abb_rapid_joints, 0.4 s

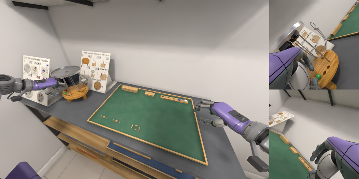R joints 88 67 -72 121 38 -14 38, 536 -108 113, 44 43 -79, 57 55 62, 26, tips 15 26 124, 24 67 125, 6 68 125, -10 40 66. L joints 139 108 -113 71 140 -48 -82, 392 654 84, 40 7 -91, -88 32 -36, 11, tips 17 -28 106, 18 -65 108, 7 -44 69, -10 -41 61. Torso joints 385. Base. Head 26 35. Camera 180 38 431, 73 35 -58, 43 -90 0
T_ROB_R: MoveAbsJ [88.4,67.4,-72.3,121.1,37.8,-13.7,37.7], vmax, fine, tool0;
T_ROB_R: g_MoveTo 25.7;
T_ROB_R: Set_thumb [14.8,26.4,124.4];
T_ROB_R: Set_index [23.6,66.6,124.9];
T_ROB_R: Set_middle [5.9,67.6,124.7];
T_ROB_R: Set_ring [-9.8,40.4,65.9];
T_ROB_L: MoveAbsJ [138.9,108.2,-113.3,71.2,140.2,-48.1,-82.5], vmax, fine, tool0;
T_ROB_L: g_MoveTo 11.4;
T_ROB_L: Set_thumb [17.0,-28.2,106.3];
T_ROB_L: Set_index [17.7,-65.2,107.7];
T_ROB_L: Set_middle [6.6,-44.0,69.2];
T_ROB_L: Set_ring [-9.7,-40.8,61.2];
Set_torso [385.0];
Set_base [0.0,0.0,0.0];
Set_head [25.7,35.5];

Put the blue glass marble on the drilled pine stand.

T_ROB_R: MoveAbsJ [88.4,67.4,-72.3,121.1,37.9,-13.7,37.7], vmax, fine, tool0;
T_ROB_R: g_MoveTo 25.5;
T_ROB_R: Set_thumb [15.2,26.3,123.9];
T_ROB_R: Set_index [23.6,66.8,125.0];
T_ROB_R: Set_middle [5.9,67.8,124.8];
T_ROB_R: Set_ring [-9.8,40.3,66.6];
T_ROB_L: MoveAbsJ [131.7,121.1,-103.7,88.8,133.4,-47.0,-75.0], vmax, fine, tool0;
T_ROB_L: Set_index [17.7,-65.4,107.7];
T_ROB_L: Set_middle [6.6,-43.9,73.6];
T_ROB_L: Set_ring [-9.7,-40.4,65.8];
Set_base [0.1,0.2,0.0];
Set_head [25.5,35.5];
